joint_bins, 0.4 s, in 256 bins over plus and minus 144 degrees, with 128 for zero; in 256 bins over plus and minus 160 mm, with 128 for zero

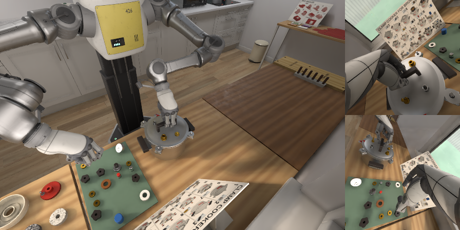R joints 41 85 -45 111 102 -50 -25, 587 -391 234, 0 0 -100, 58 81 0, 19, tips 16 26 122, 17 75 123, 7 47 80, -11 43 71. L joints 67 28 -83 117 28 -89 97, 564 -60 170, 2 -1 -100, -99 14 -2, 14, tips 16 -35 134, 26 -66 136, 7 -66 135, -11 -47 60. Torso joints 801. Base. Camera 956 -342 703, -55 44 -71, 61 79 2

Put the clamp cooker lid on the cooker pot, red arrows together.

128 128 128 128 128 128 128 48 128 128 128 128 128 128 128 128 128 128 128 128 128 128 128 128 128 128 128 46 128 131 129 128 125 128 128 125 128 128 128 128 128 128 128 128
